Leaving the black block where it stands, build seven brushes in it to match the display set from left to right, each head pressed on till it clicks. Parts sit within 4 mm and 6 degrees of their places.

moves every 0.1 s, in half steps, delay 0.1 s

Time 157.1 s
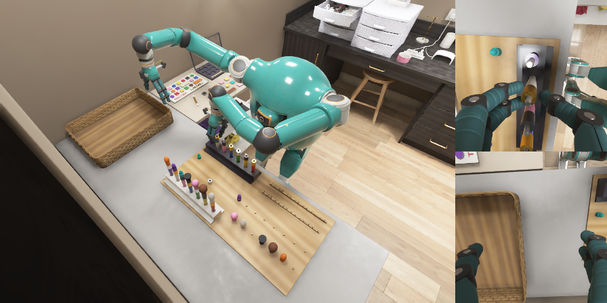C550 R411671484500600500575500433126t500425646i512574647m488574647e441635549 L481705448494600495567508574020t500519645i512481646m488483647e529651390

L500468500
L498446493
L494444469501500498500
L489458444
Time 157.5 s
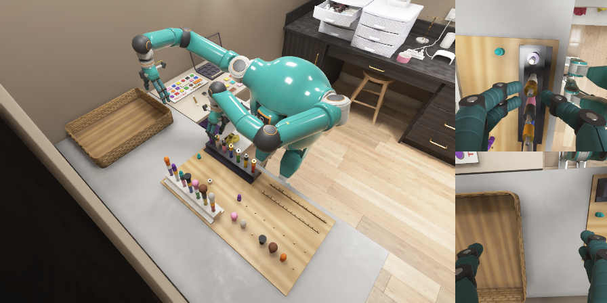C550 R411671484500600500575500433126t500425646i512574647m488574647e441635549 L481699448494600495567508574024t500521645i512480646m488480647e529647390

L488496427503500497500
L486532420503500497500
L486550420503500497500
L487554422
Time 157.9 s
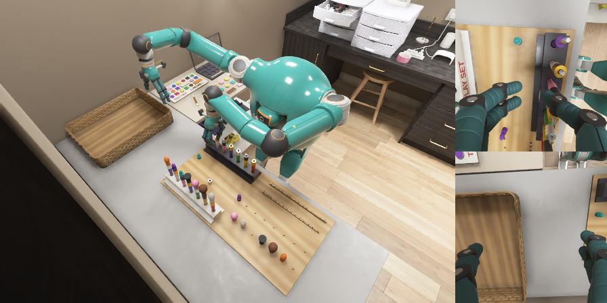C550 R411671484500600500575500433126t500425646i512574647m488574647e441635549 L479697433496600497567505574024t500521645i512480646m488480647e534648383

L487558422501500498500
L486558426503500497500
L488558427
L488556433501500498500
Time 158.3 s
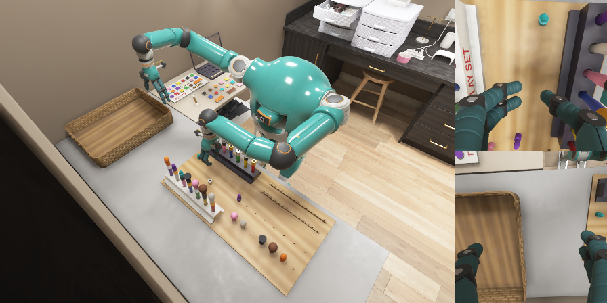C550 R411671484500600500575500433126t500425646i512574647m488574647e441635549 L476709416498600499567502574024t500521645i512480646m488480647e540655376

L491550445
L494540461
L497522479500500500500
hold
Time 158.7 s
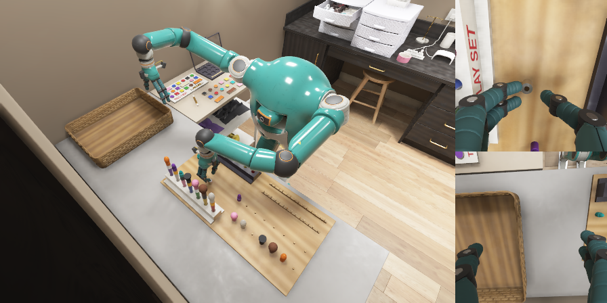C550 R411671484500600500575500433126t500425646i512574647m488574647e441635549 L473720404499600500567501574024t500521645i512480646m488480647e542661374

hold
hold
hold
L502516501
